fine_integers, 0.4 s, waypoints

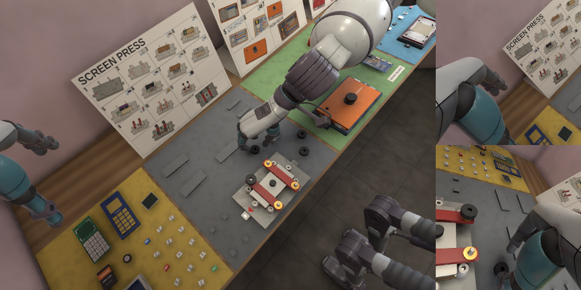R 588 185 54, -1 1 -100, 56 83 0, 22, tips 21 29 153, 22 88 155, 9 54 93. L 704 582 326, 0 0 -100, -95 30 0, 119, tips 21 14 152, 30 -130 154, 6 -130 154. Camera 395 442 648, 41 -26 -88, -68 -72 -10
58799,18495,5424,-9108,-29921,-38,2153,2108,2894,15281,2207,8796,15521,885,5379,9292,70363,58195,32615,18521,-25376,-1,11900,2138,1356,15192,2988,-12962,15359,575,-13014,15447

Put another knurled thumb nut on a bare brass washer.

59182,18209,5104,-10309,-29656,-93,2156,2122,2907,15280,2150,8858,15512,878,5387,9223,70367,58244,32600,18541,-25361,-11,11900,2138,1350,15194,2988,-12956,15361,575,-13007,15449
